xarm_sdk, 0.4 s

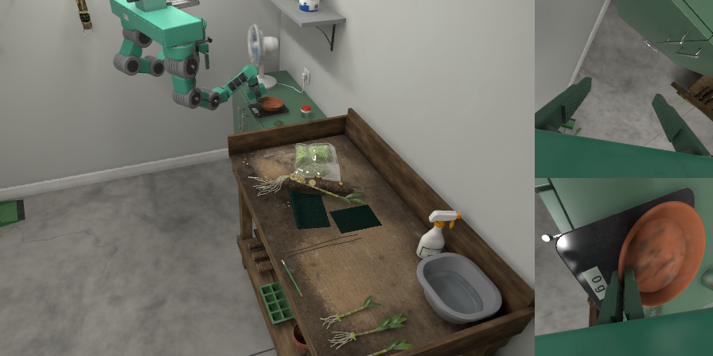R 565 -77 832, 28 -10 -95, 90 -33 30, 6. L 398 312 1017, 0 0 -100, 0 -100 0, 104. Base. Camera -753 -1832 2047, 48 61 -63, 79 -61 0
right.set_servo_cartesian([565.3, -76.8, 832.5, 162.5, 0.1, 69.9])
right.set_gripper_position(46)
left.set_servo_cartesian([397.9, 311.7, 1016.8, 180.0, 0.1, 0.0])
left.set_gripper_position(850)
base.move(0.0, 0.0, 0.0)

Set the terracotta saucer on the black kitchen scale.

right.set_servo_cartesian([565.8, -76.1, 821.4, 157.2, -0.3, 69.9])
right.set_gripper_position(155)
left.set_servo_cartesian([398.8, 311.7, 1016.8, 180.0, 0.0, 0.0])
base.move(-0.1, -0.3, 0.0)
